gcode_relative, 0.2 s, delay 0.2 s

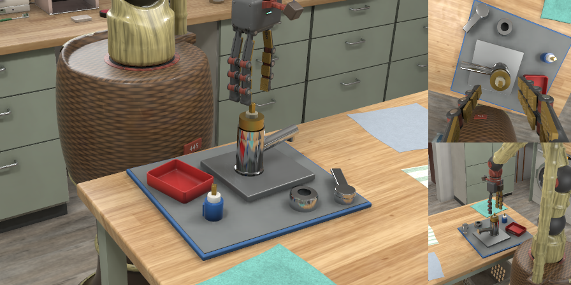R 443 -93 207, 0 0 -100, 4 -100 0, 70. Camera 1138 -1024 674, -58 68 -45, 76 65 2

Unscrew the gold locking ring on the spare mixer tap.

G91 G1 X0.5 Y0.2 Z-23.6 A-0.5 B-0.1 C-0.5 S60.6
